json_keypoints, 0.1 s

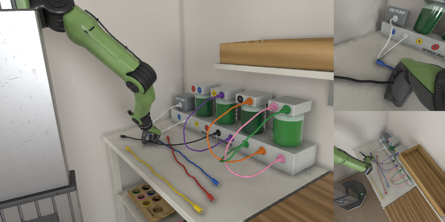R 256 -483 -4, 27 22 -94, 32 -94 -12, 0, tips 18 34 106, 19 55 107, 6 44 65, -10 42 58. Base. Camera -884 -167 508, 90 -34 -28, -37 -93 -6
{"arm": {"points": [223.7, -509.2, 108.8, 253.2, -473.8, -2.5, 259.7, -492.6, -4.9], "thumb": [17.5, 34.3, 106.2], "index": [18.9, 54.5, 107.0], "middle": [6.3, 43.9, 64.8], "ring": [-9.9, 42.0, 57.9]}, "base": [0.0, 0.0, 0.000]}

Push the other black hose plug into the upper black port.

{"arm": {"points": [223.1, -509.3, 108.1, 248.2, -460.8, -1.4, 263.6, -505.9, -7.3], "thumb": [15.5, 17.3, 108.2], "index": [15.9, 79.5, 107.0], "middle": [6.3, 43.9, 70.8], "ring": [-9.9, 41.0, 63.9]}, "base": [-0.2, 0.0, 0.000]}
